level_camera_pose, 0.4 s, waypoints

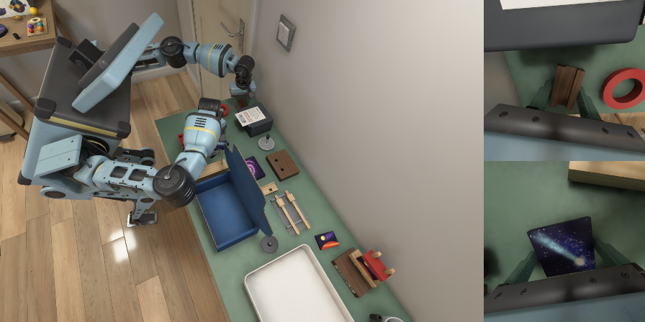R -74 798 573, 0 100 1, -70 1 -71, 107. L 47 801 812, -1 100 0, -98 -1 -18, 48. Base. Camera 814, 5 85 52, 100 -6 0
R481699393500600501430501429107 L512700453499600500402499482048 B500500500

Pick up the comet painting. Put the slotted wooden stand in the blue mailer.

R481699393500600501430501429101 L512700453499600500402499482043
